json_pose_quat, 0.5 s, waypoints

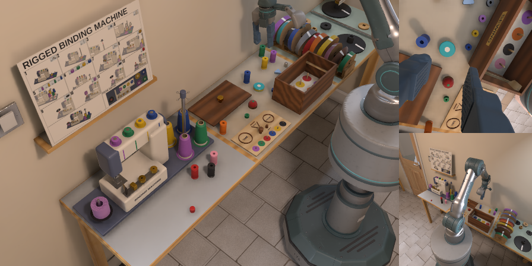R 533 158 242, -16 -9 -98, -89 -43 18, 43. Base. Camera -603 1196 1341, 57 -35 -74, -52 -85 0
{"arm": {"position": [0.533, 0.158, 0.242], "rotation": [0.080, 0.843, -0.530, -0.042], "gripper": 0.043}, "base": [0.000, 0.000, 0.000]}

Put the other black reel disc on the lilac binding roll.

{"arm": {"position": [0.533, 0.157, 0.241]}, "base": [0.043, -0.145, 0.001]}
